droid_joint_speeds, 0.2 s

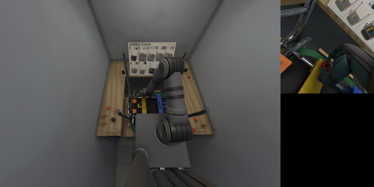R joints -5 52 13 123 23 -27 -10, 413 128 114, -13 11 -98, 99 -1 -13, 13, tips 14 21 91, 15 55 92, 5 38 54. Torso joints 580. Base. Head 0 62. Camera 4 159 913, 47 0 -88, 0 -100 0

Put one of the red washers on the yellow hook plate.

[0.02, 0.05, 0.00, -0.02, -0.03, -0.03, 0.01, 1.00, 0.000, 0.000, 0.000, 0.000, 0.000, 0.000, 0.000, 0.000, 0.000, 0.000, 0.000, 0.000, 0.00, 0.00, 0.00]
